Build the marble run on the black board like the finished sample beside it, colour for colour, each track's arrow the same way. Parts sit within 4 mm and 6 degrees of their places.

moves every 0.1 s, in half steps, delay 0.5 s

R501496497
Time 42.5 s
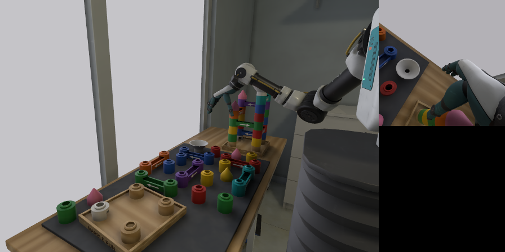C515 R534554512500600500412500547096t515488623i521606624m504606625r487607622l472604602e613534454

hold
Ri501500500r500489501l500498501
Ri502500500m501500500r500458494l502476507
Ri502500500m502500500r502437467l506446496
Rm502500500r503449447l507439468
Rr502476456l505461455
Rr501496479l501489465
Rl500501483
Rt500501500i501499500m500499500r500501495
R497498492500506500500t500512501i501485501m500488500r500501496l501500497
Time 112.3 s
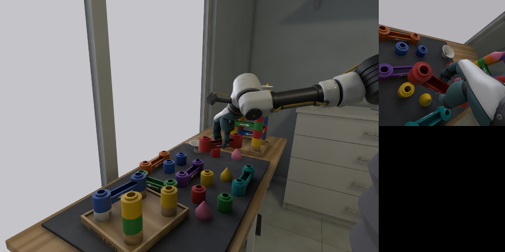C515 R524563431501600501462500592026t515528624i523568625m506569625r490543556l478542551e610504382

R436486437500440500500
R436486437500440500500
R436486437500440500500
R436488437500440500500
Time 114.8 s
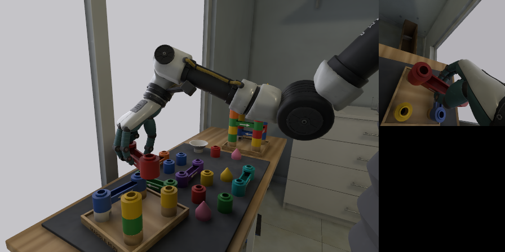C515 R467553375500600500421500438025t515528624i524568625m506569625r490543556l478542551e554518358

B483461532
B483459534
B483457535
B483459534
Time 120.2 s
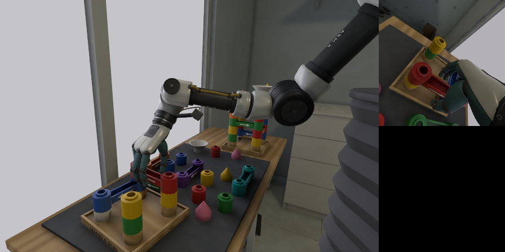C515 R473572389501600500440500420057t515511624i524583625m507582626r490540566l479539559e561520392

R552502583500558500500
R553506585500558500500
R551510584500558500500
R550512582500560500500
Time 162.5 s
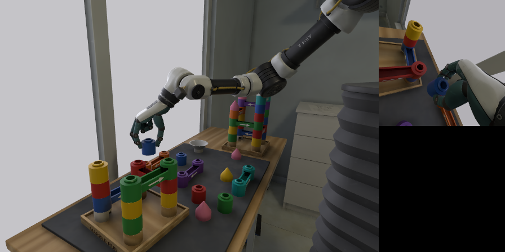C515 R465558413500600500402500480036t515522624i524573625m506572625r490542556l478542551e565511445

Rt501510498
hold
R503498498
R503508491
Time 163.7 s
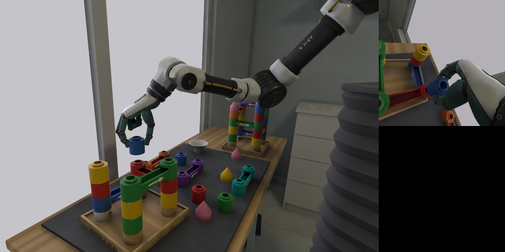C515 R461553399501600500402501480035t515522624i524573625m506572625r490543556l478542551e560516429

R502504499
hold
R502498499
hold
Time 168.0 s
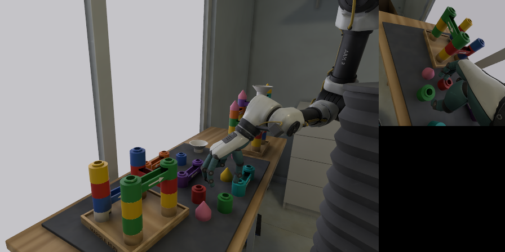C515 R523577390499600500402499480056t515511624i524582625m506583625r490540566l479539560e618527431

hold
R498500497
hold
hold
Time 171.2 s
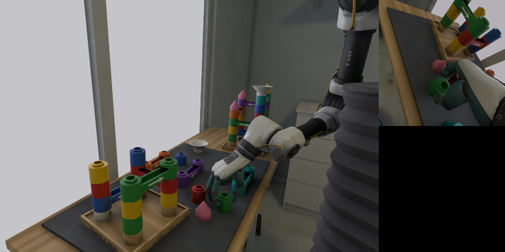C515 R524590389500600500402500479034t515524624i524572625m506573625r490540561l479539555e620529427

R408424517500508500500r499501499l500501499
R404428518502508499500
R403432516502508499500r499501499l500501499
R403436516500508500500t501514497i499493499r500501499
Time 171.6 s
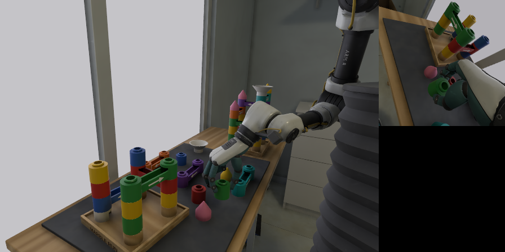C515 R521579390499600500402499481034t515523624i524572625m506573625r490540558l479539553e616528431

R401436517500508500500
R398436517501508502500r500501499
R400440516501508502500
R402442515500508500500
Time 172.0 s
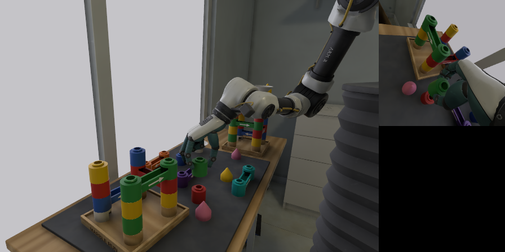C515 R503564394500600500401500486035t515523624i524572625m506573625r490542557l478541551e595524440

R406444514500508500500
R421454511501506502500
R444468506501504502500t500513497
R471480503
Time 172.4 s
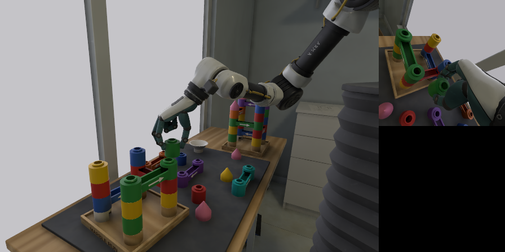C515 R483552398500600500400500491035t515523624i524572625m506573625r490542556l478542551e575519441

R488486501
hold
hold
hold
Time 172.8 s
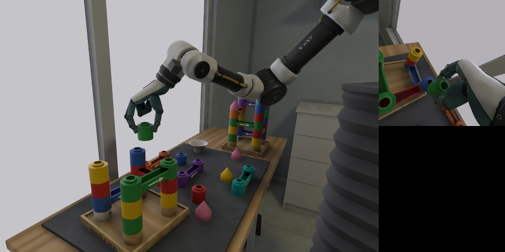C515 R465541401500600500400500496035t515523624i524572625m506573625r490543556l478542551e560515434

R503498498
hold
hold
R504496499
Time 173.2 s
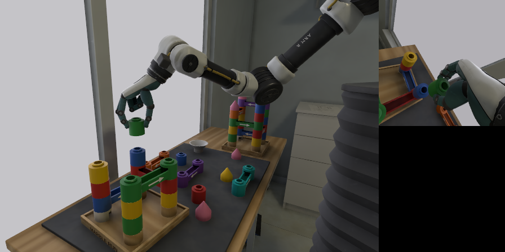C515 R460539401500600500400500497035t515523624i524572625m506573625r490543556l478542551e557514431

hold
R504496499
hold
hold
R502510489
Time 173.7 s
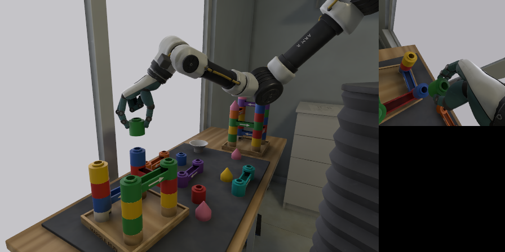C515 R460539401500600500400500497035t515523624i524572625m506573625r490543556l478542551e557514431

R503522479
R505532475499500498500
R505532478
R504528488
R502522496
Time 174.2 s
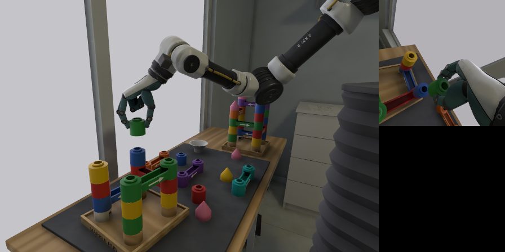C515 R461539401500600500400500497035t515523624i524572625m506573625r490543556l478542551e557514431

R503514501
R502510499
R502506499
R502506499
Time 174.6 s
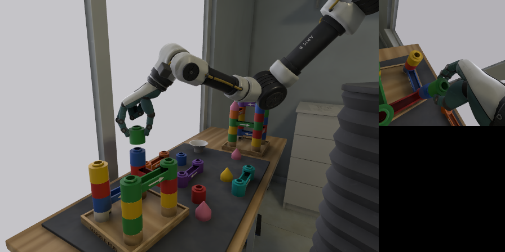C515 R461545397501600500400501497035t515523624i524572625m506573625r490543556l478542551e558517426

R503502498
hold
hold
hold
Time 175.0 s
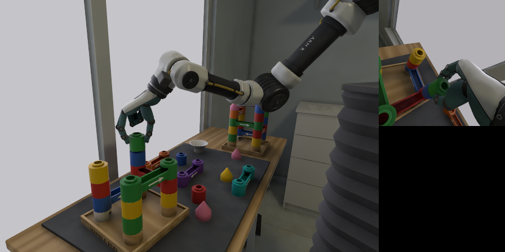C515 R461549397501600499400501497035t515523624i524572625m506573625r490543556l478542551e559518425

Rt501507499i499497499m500497499
R502498499t500501500i500500501m500499500
Rt500498500i500502500m500502500
Rt500496500i500504500m500504500
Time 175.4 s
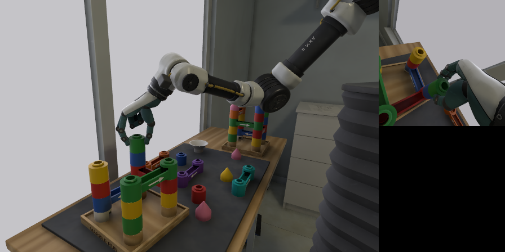C515 R461550397501600500400501497035t515523624i524572625m506573625r490543556l478542551e560518424

Rt500490500i500510499m500510500r500499502l500499501
Rt500490500i500509500r500498506l501497503
Rt500493500m500505500r500498506l501498505
Rt500498500r500497504
Rr500500504l500500502
Rr500501503l500500503
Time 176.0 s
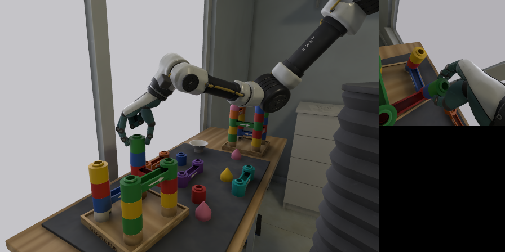C515 R461551397501600500400501497039t515520624i524574625m506575625r490543556l478542551e560518424

Rr500501503
Rr500500502l500500503
hold
hold
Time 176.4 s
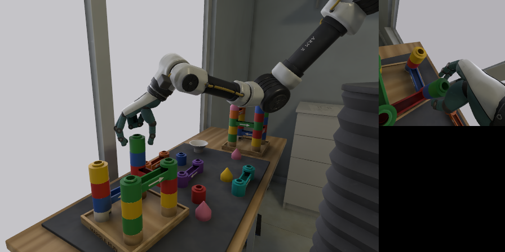C515 R461551397501600500400501497057t515511624i524583625m506583625r490540562l479539555e560518424

R502486499
R503468498
R502454506500502500500
R500454519500504500500
R498474544500512500500
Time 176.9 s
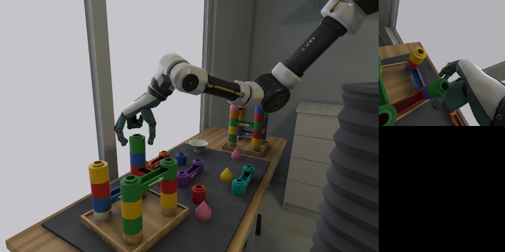C515 R461551397501600500400501497056t515511624i524583625m506583625r490540566l478539559e560518424

R497506579500520500500
R496538603500526500500
R500556613500528500500
R504564608501528502500
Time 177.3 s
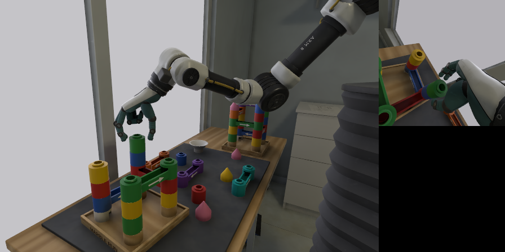C515 R461546397501600499400501497056t515511624i524583625m506583625r490540566l478539559e559517426

R508568603501528502500
R510572599501530502500
R513574597500530500500
R516576593502528499500
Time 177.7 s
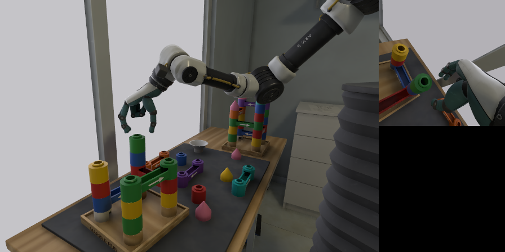C515 R460546411501600499400501509056t515511624i524583625m506583625r490540566l478539559e559513436

R517574587503526501500
R515562569501522502500
R511544550501516502500
R507522529
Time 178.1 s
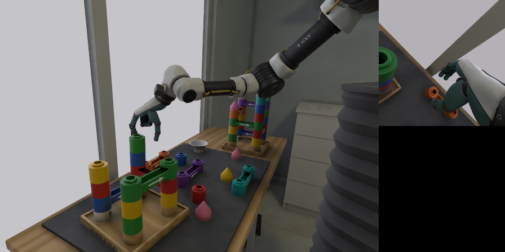C515 R461560432500600499404500528056t515511624i524583625m506583625r490540566l478539559e564510445

R504506509500504500500
hold
hold
hold
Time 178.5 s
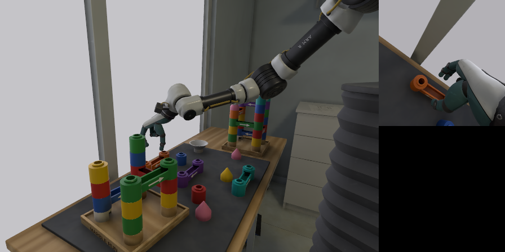C515 R464575449500600499411501545056t515511624i524583625m506583625r490540566l478539559e566511445

hold
R502498499
R502512499t500505500i500495500m501495500
R500538500503500501500
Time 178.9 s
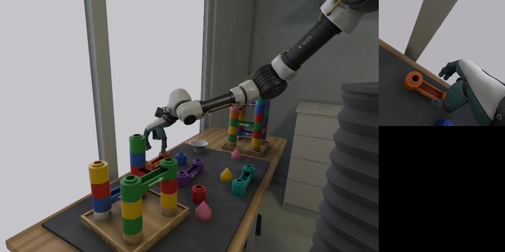C515 R464579453500600499413500549056t515511624i524583625m506583625r490540566l478539559e565511445

R502554499i500495500
R501552497t500503500i500499500m500499500l501500500
R501540497t501509499i500496499m500496499r500500498l501500499
R503528498t500502500i500498500m500499500r500500501l501500500
R503518498t500498500i500500501r500500501
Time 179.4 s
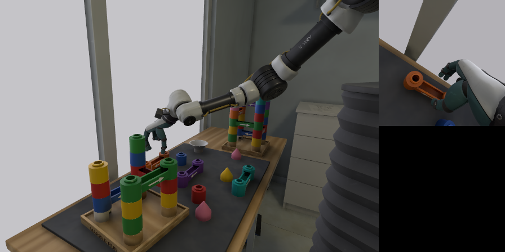C515 R464581453500600499413500549052t515513624i524580626m506581625r490540566l478539559e565512444

R502510499i500502501l500500501
Ri500501500
R502498499
hold
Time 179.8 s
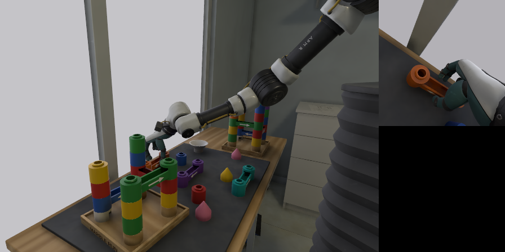C515 R464591453500600500413500549041t515520624i524576625m507576624r490540565l479539559e562515436

hold
hold
hold
R502494499
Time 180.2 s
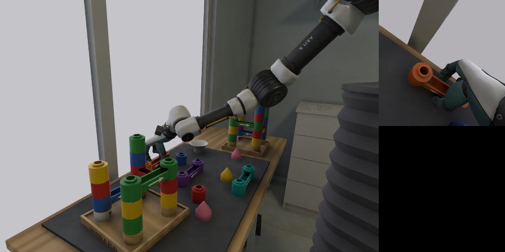C515 R464594453500600500413500549045t515517624i524577626m507577625r490540566l479539560e561516433

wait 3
Rt500512501i500488500m500489501
hold
Rt500504500i500498500m500495500
Rt501509497i499495498m499496498r500500499l500500499
Rt501515496i499492498m499494497r500500497l500500497
Rt502520494i499489497m499491496l501500497
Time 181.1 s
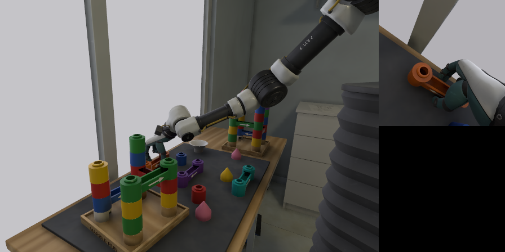C515 R464593453500600500413500549045t515517624i524577626m507577625r490540566l479539560e561516433

R502484499t503527491i498485496m500487495r500500497
R502468499r500500497l501501498
R497446492500496500500t502525491l500500498
R488430482500492500500t502525492i499487496m499489496r500500497l500500498
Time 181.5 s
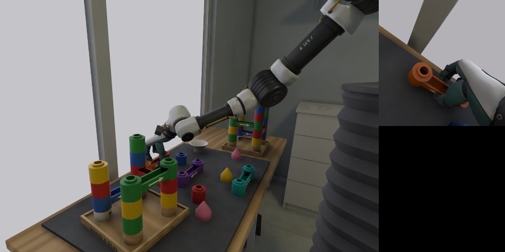C515 R464593453500600500413500549028t515526624i523568625m506569625r490540566l479539559e561516433

R476418463500486500500t502523493r500500497l500500498
R464414445500478500500t502522493i499488497m499490497l500501498
R455416429500470500500t502520494i499489497m500491497r500501497l500501498
R452422419500466500500t502519494i499490497l500501498
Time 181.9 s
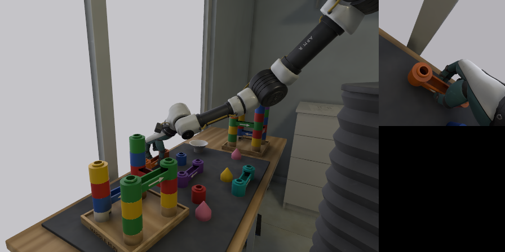C515 R464590453500600501413500549025t515527624i523567625m507567624r490540562l479540556e562516435

R453428414500462500500t502518495m500492497
R457432409499460498500t502517495r499501499l500501499
R463436407499460498500i498491498
R465438403500458500500r500501499
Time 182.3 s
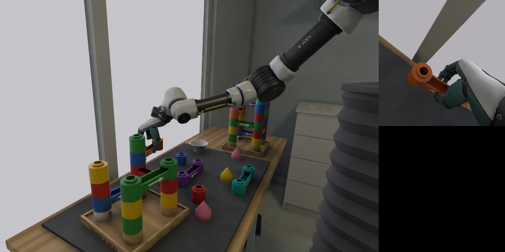C515 R458575446500600501408500538025t515527624i524567625m506568625r490540559l479540553e562512440

R472442399500456500500t502518495r500501499
R475446397498454501500
R484452396498454501500
R490458394498454501500
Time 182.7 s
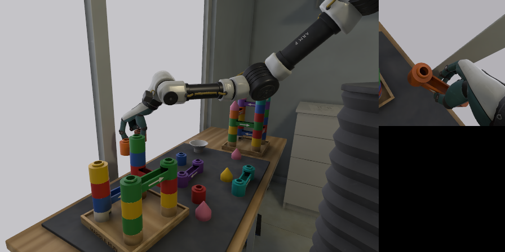C515 R449561428500600500401500513026t515527624i524567625m507568625r490541557l478541551e555510434

R498462391500452500500
R502466391500450500500
R509470391500450500500
R517476391500450500500
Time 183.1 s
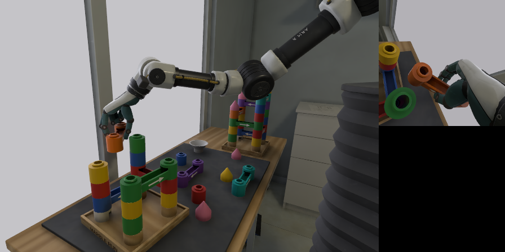C515 R443551409500600500402500483026t515527624i523568625m507568625r490542556l478542551e547509424

R523482396500452500500
R526486401498454501500
R524488417498460501500
R521492441500472500500
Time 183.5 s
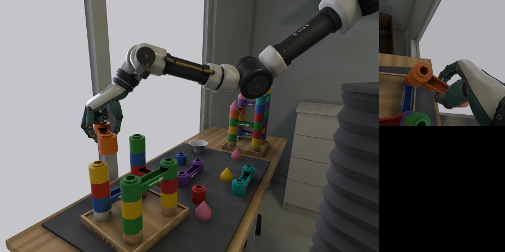C515 R442545387500600500413500451026t515527624i523568625m507568625r490542556l478542551e541506412

R514492467500484500500
R507494486
Ri499489497r500501500
R503498501500500500500
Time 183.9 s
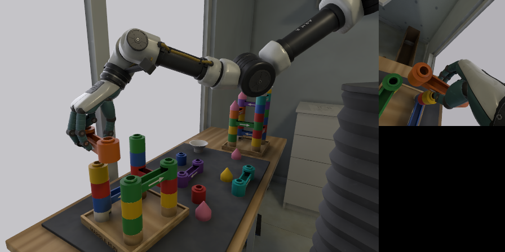C515 R446542367500600500433500426026t515527624i523568625m507568625r490542556l478542551e538504401

R503496501
R506498501
R523508509
R538524518497500499500
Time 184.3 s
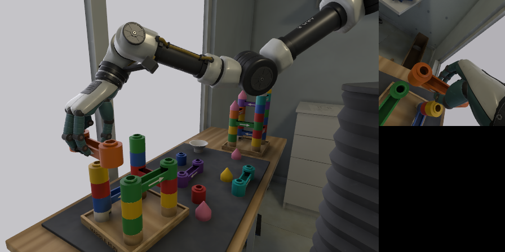C515 R447541360500600500441500419026t515527624i523568625m507568625r490542556l478542551e537502396

R542532520
R535532517497500499500
R523526509
R510522501
R502514496
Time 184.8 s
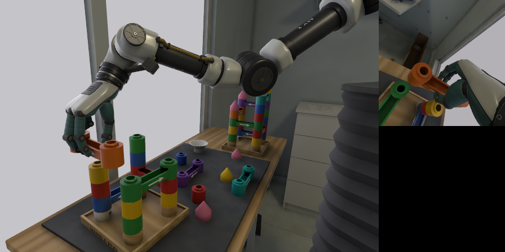C515 R448542361500600500441500419026t515527624i524567625m507568625r490543556l478542551e538504397

R502510499
R503506501
R503506501
hold
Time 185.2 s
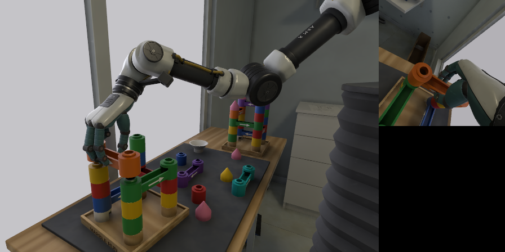C515 R455549365500600498441499419026t515527624i524567625m507568625r490543556l478542551e544510403

hold
hold
Rt501509498i499495499m500496499
Rt500501500i500500501m500499500
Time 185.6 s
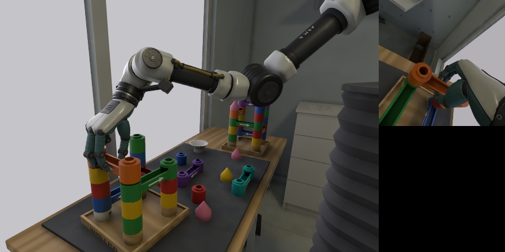C515 R455552364501600498441499419026t515527624i524567625m507568625r490543556l478542551e545511403

Rt500498500i500502500m500502500
Rt500496500i500504500m500504500
Rt500490500i500511499m500511500r500499502l500499501
Rt500486500i500514500m500513500r500500504l500499504
Rt500489500i500510500r500499504l500499503
Rt500495500r500497504l501499505
Rr500497504
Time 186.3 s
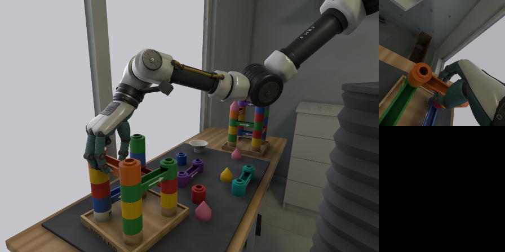C515 R455553364501600498441499419029t515525624i524569626m507569625r490543556l478542551e545511403

Rr500498504l501499504
Rr500500502
Rr500500502
Rl500500501
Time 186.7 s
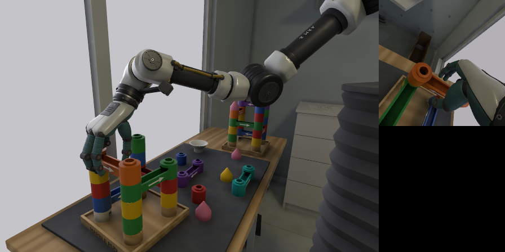C515 R455553364501600498441499419054t515512624i524582626m507581625r490542560l478540554e545511403

Rr500501501
R503484501r500501501
R503466501
R506448501
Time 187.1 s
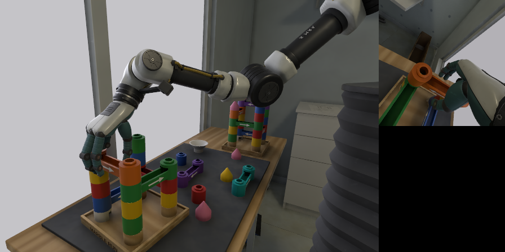C515 R455553364501600498441499419056t515511624i524582626m507583625r490539565l479539559e545511403

R511438505500504500500
R527448526500516500500
R552470557500532500500
R576500579502546499500
R585516585502550499500
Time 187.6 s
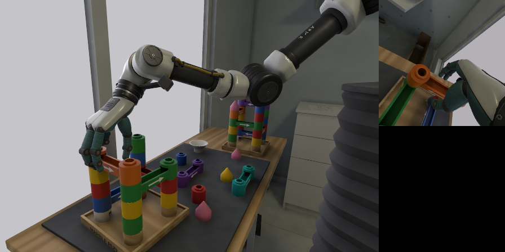C515 R455549364500600498441499419056t515511624i524582626m507583625r490540566l479539560e544510403

R585530581500552500500
R584540576500550500500
R586552568502550499500
R585560559502546499500
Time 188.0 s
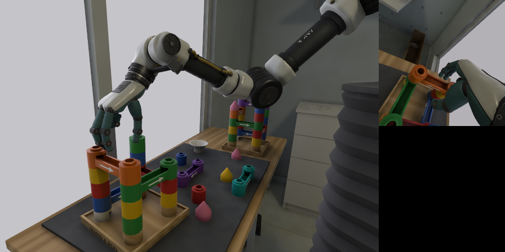C515 R461542372500600498430499429056t515511624i524582626m507583625r490540566l479539560e548513412

R585572549502544499500
R583582539500538500500
R580588526499532498500
R573588516501526497500
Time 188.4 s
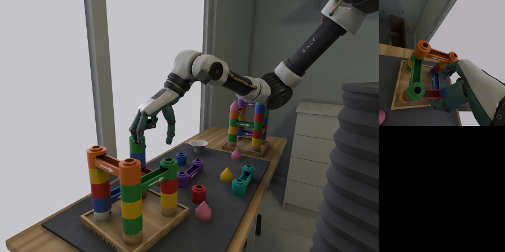C515 R478548388499600499410499457056t515511624i524582626m507583625r490540566l479539560e566518435

R559576506502520499500
R542556501502512499500
R523532499502506499500
R509512499
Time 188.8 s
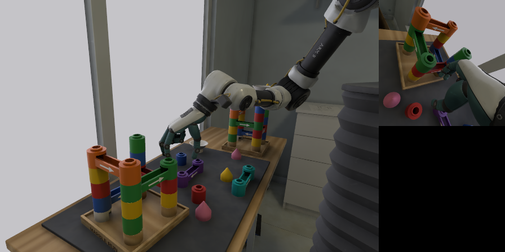C515 R494563398499600499401499484056t515511624i524582626m507583625r490540566l479539560e585520444

hold
hold
hold
hold
